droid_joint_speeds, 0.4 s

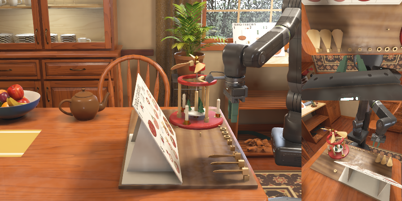R joints -60 28 77 0 75 43, 363 392 928, -1 -1 -100, 28 -96 1, 28. Torso joints 308. Base. Camera 375 1691 1382, 21 -93 -29, -98 -21 -1

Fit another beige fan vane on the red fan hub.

[-0.21, 0.34, -0.04, 0.04, -0.29, 0.37, 0.75, 0.000, 0.000, 0.000, 0.000]
